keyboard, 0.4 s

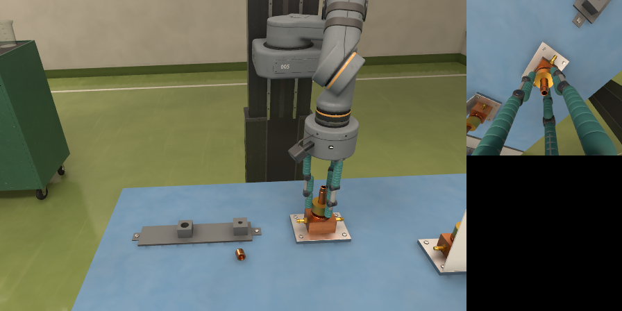R 178 479 604, 0 100 0, -98 0 20, 40. Base. Camera 554, -2 50 86, 100 3 0

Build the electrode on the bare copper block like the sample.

> d1 w1 q13 z10
